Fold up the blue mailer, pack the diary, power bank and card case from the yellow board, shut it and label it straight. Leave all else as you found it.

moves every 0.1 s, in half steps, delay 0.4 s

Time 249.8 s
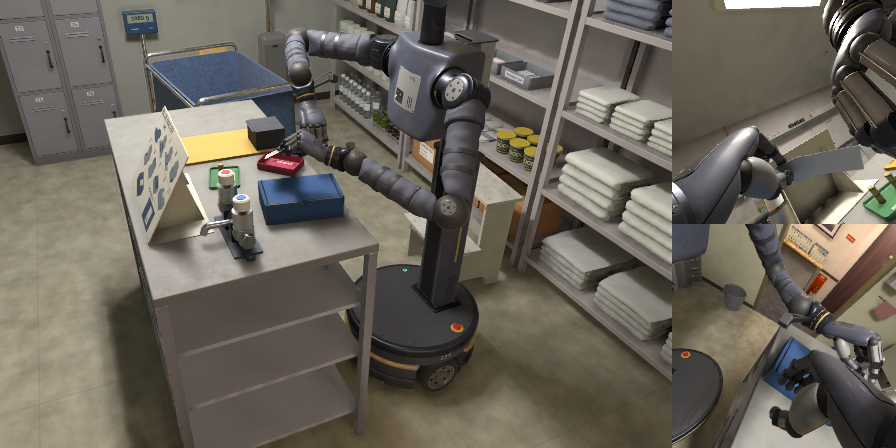C533 R490689656509599505532502405031t515524624i521570625m504570625r488570622l472573609e468636754 L466678617410542509542591496000t515458623i517448625m506455563r490458556l478459551e581693560

R498500496 L515560485500490502500
R487504475500508500500 L508566494
R474508451500514500500 L510556494
R465512432498520500500 L512546493
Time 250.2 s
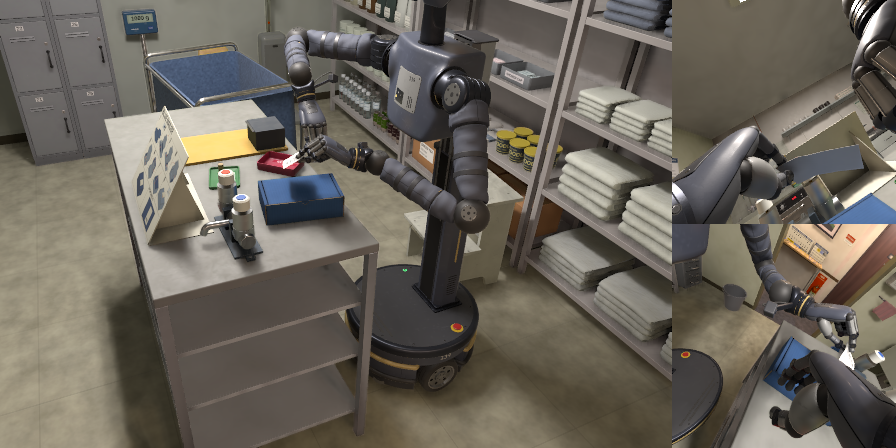C533 R490689656509599505532502405031t515524624i521570625m504570625r488570622l472573609e468636754 L479681607410541489541591506000t515458623i517448625m506455563r490458556l478459551e594696563

R460512422498522500500 L514540491
R460512420498524500500 L512536495
R460512420498524500500e485496433 L510532498
R458512420498524500500 L510530500t502491497i502512495r500499499
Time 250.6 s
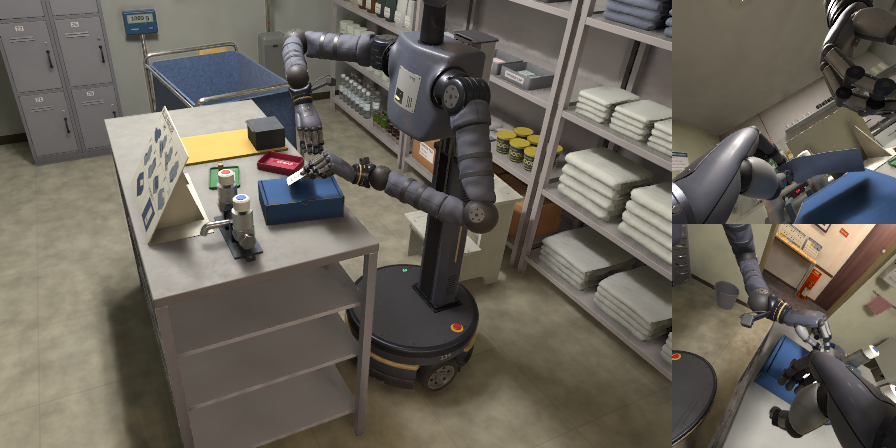C533 R485690647510599504523502403031t515524624i521570625m504570625r488570622l472573609e465637747 L481693606409540487540591506000t515458623i517448625m506455563r490458556l478459551e600698566

R461514426498522500500 L508524500
R478528451498514500500 L506516500
R493540478 L504508502
R500540494 L502504502
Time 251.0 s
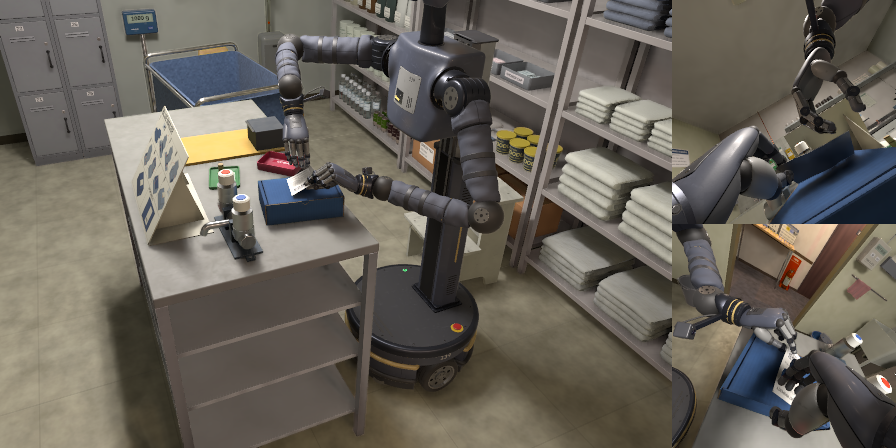C533 R476693630511599501506501400031t515524624i521570625m504570625r488570622l472573609e462637732 L483700605409541488540591506000t515458623i517448625m506455563r490458556l478459551e603699567

R500528498
R500516498 L500500500
hold
hold
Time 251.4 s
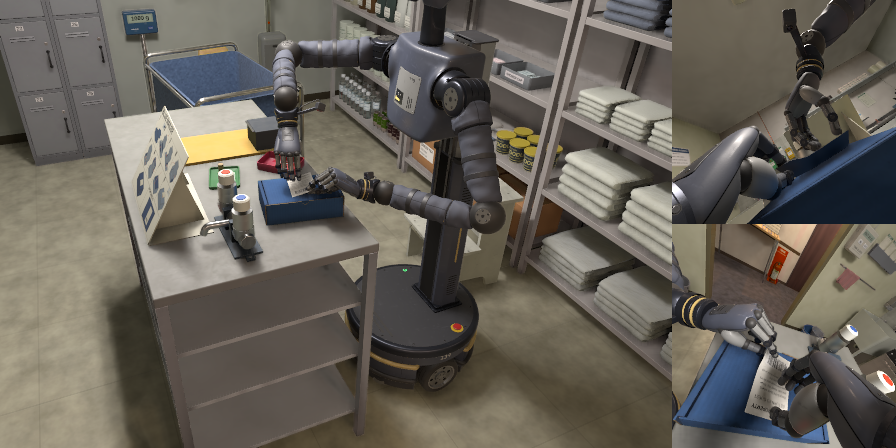C533 R473700622511599500500500400031t515524624i521570625m504570625r488570622l472573609e461641725 L484702605409541487540591506000t516458624i517448625m506455563r490457556l478458551e604699567

R502498502
hold
hold
R498500500
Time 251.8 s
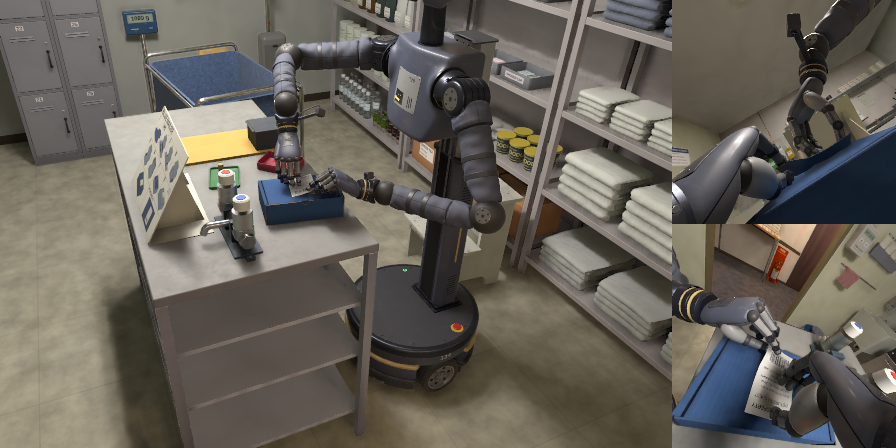C533 R473702622511599500500500400031t515524624i521570625m504570625r488570622l472573609e461642725 L484702605410541487540591506000t516459624i517448625m506455563r490457556l478458551e604699567

hold
hold
hold
L496500500500492500500
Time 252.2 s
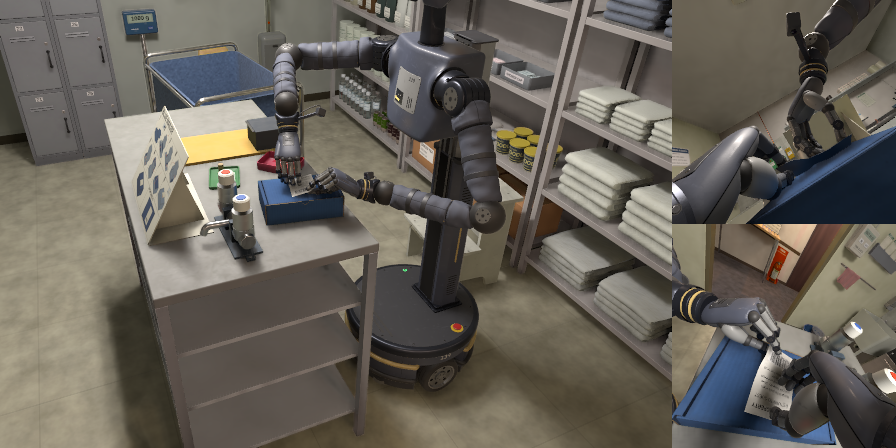C533 R473702622511599500500500400031t515524624i521570625m504570625r488570622l472573609e461642725 L484702605410541487540591506000t516459624i517448625m506455563r490457556l478458551e604699567

L494500500500486500500
L496500502500488500500
hold
hold
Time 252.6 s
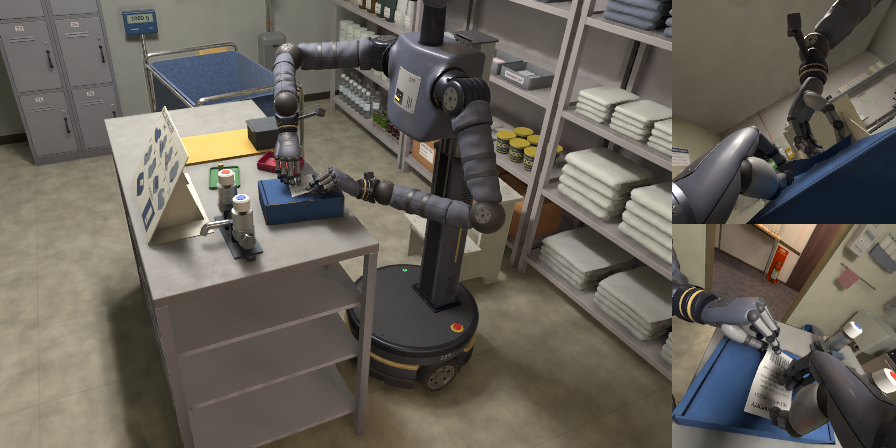C533 R473702622511599500500500400031t515524624i521570625m504570625r488570622l472573609e461642725 L484702605410541486540591507000t516459624i517448625m506455563r490457556l478458551e604700568

hold
L502500502500492500500
R500502502 L504500504500484500500
R500504502
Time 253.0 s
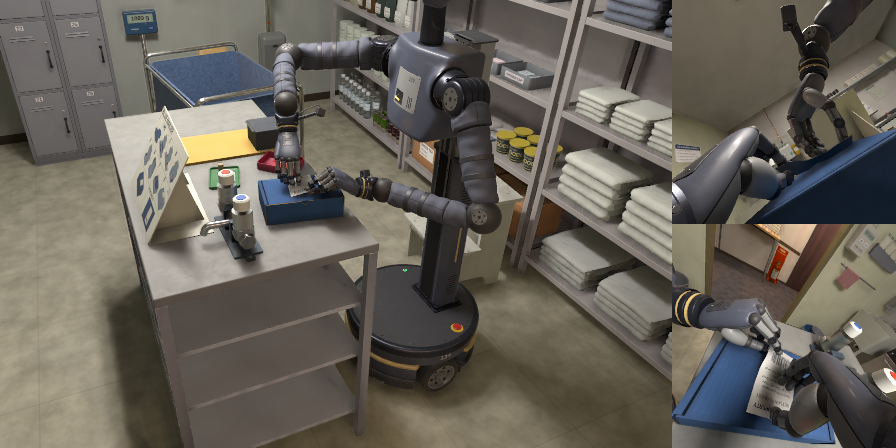C533 R473702622511599500500500400031t515524624i521570625m504570625r488570622l472573609e461642725 L483702605411541481540591509000t516459624i517448625m506455563r490457556l478458551e603702571

R500506502
L500500500500498500500
hold
hold
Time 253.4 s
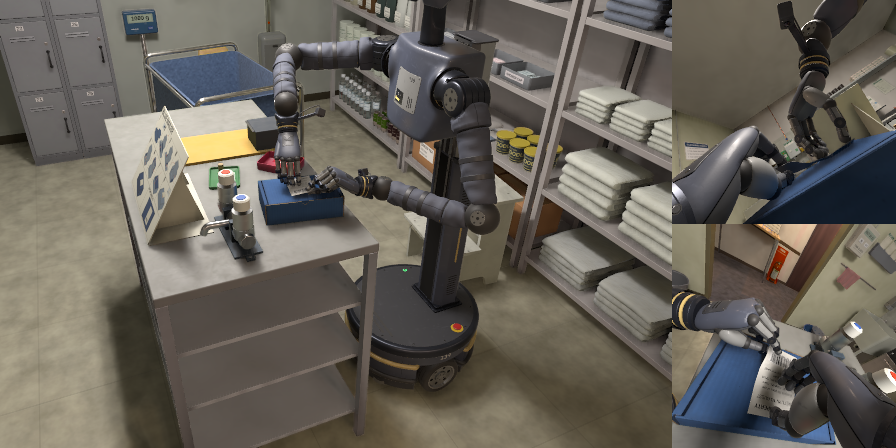C533 R473702623511599500500500400031t515524624i521570625m504570625r488570622l472573609e461643725 L484702605412541475539591512000t515459624i517448625m506455563r490457556l478458551e603704574

R500510502
R500516502
R500516502
Rm500501501
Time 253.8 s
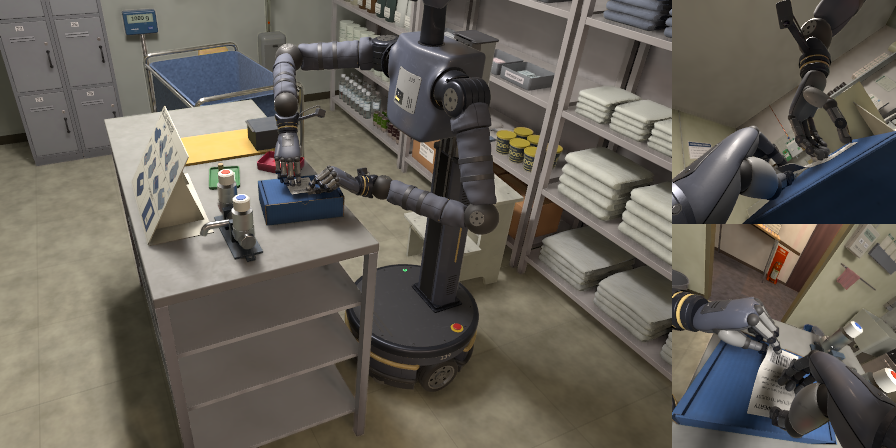C533 R473703622511599500500500400030t515524624i521570625m504570625r488570622l472573609e461643725 L484702605412541474539591512000t515459624i517448625m506455563r490457556l478458551e603705575

Lt502489496i502511496
R500514502
Rm500502501 Lt501491497i501508497
L500498498t500497499i500503499
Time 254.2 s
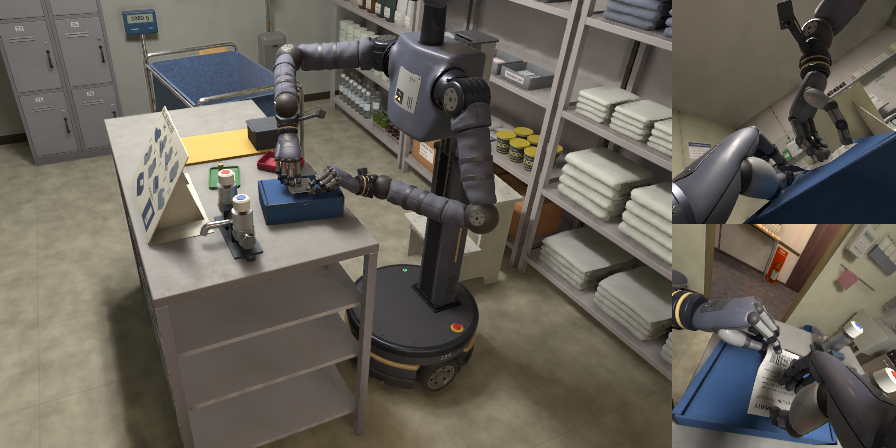C533 R473703622510599499500499400030t515524624i521570625m504569625r488570622l472573609e461643725 L484702605412541474539591512000t515459624i517449625m506455563r490457556l478458551e603705575

Rt501499501 L500496498t500501500i500499500
L500494498t500502500i500498500
Rm500502502 L500494498t500503500i500496500
L500496498t499504500i499495500
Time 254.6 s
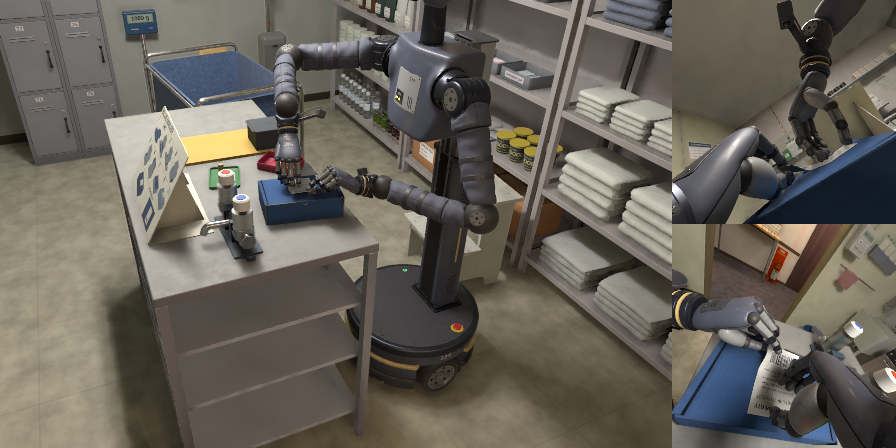C533 R473703622510599499500499400030t515524624i521570625m504569625r488570622l472573609e461643725 L484702605412541474539591512000t515459624i517448625m506455563r490457556l478458551e603705575

Rt501498501m499502502 L500496500t499510500i499490500m500501505r500502504l500500503
L500494500t499510499i499491500m500501504r500501503l500501503
L500494500t499509499m500501508r500502507l501502506
L502494500t498506499m500500504r500501504l500501504
